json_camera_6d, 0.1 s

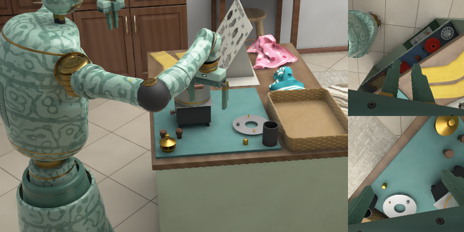R 113 -49 1685, 5 86 51, -86 -23 46, 110. L -261 -386 2181, 4 86 51, 74 -37 57, 19. Base. Camera 1024, -4 -86 -51
{"right": {"position": [0.113, -0.049, 1.685], "rotation": [-0.513, 0.461, -0.724, -0.857, -0.229, 0.461], "gripper": 0.110}, "left": {"position": [-0.261, -0.386, 2.181], "rotation": [-0.675, -0.353, 0.648, 0.737, -0.365, 0.569], "gripper": 0.019}, "base": [0.000, 0.000, 0.000]}

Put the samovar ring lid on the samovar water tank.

{"right": {"position": [0.134, -0.046, 1.704], "rotation": [-0.457, 0.480, -0.748, -0.888, -0.204, 0.412], "gripper": 0.070}, "left": {"position": [-0.262, -0.386, 2.181], "rotation": [-0.675, -0.353, 0.648, 0.737, -0.365, 0.569], "gripper": 0.019}, "base": [0.000, 0.000, 0.000]}
